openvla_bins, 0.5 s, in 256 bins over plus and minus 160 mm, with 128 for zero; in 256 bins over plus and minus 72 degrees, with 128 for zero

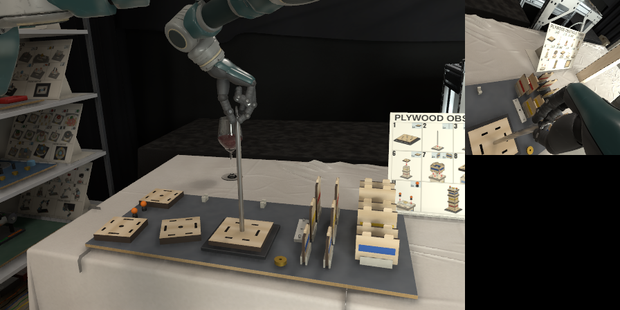R 10 -87 871, 4 96 29, 94 -13 32, 3, tips 13 36 124, 24 56 126, 6 52 124, -10 43 55, -22 42 51. Base. Camera 498, -5 -96 -29

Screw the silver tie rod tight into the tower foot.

128 129 129 124 46 104 34 127 124 128 128 133 128 128 133 128 128 128 128 128 128 128 128 128 128
